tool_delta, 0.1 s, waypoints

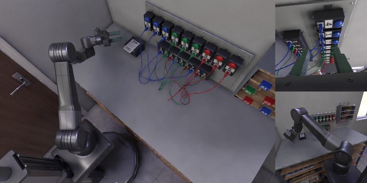R -228 891 847, 99 0 15, 0 -100 0, 45. Base. Camera 1145, -11 90 43, 99 12 0

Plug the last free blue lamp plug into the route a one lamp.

R499500496 B500501500
